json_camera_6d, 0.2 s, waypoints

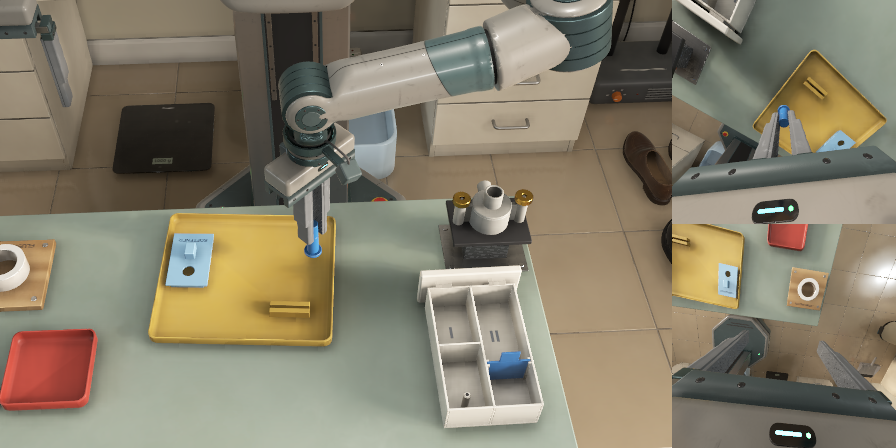R -451 -179 1203, 0 64 77, -100 4 -3, 128. L -35 8 1266, 0 64 77, -70 55 -46, 17. Camera 1082, 0 -64 -77
{"right": {"position": [-0.451, -0.179, 1.203], "rotation": [0.045, 0.771, -0.636, -0.999, 0.036, -0.027], "gripper": 0.128}, "left": {"position": [-0.035, 0.008, 1.266], "rotation": [0.717, 0.537, -0.444, -0.697, 0.550, -0.461], "gripper": 0.017}}

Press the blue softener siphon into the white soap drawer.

{"right": {"position": [-0.451, -0.179, 1.203], "rotation": [0.044, 0.770, -0.636, -0.999, 0.036, -0.026], "gripper": 0.128}, "left": {"position": [0.000, 0.012, 1.210], "rotation": [0.601, 0.615, -0.510, -0.799, 0.461, -0.386], "gripper": 0.000}}
